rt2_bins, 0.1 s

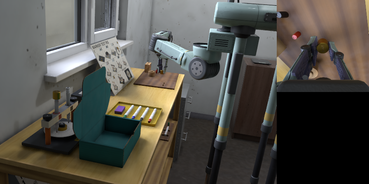R 510 -597 46, 0 0 -100, -93 38 0, 25. Base. Camera 226 1334 521, 21 -92 -32, -97 -25 7

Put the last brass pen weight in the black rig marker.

0 130 141 134 128 128 128 224 128 128 128
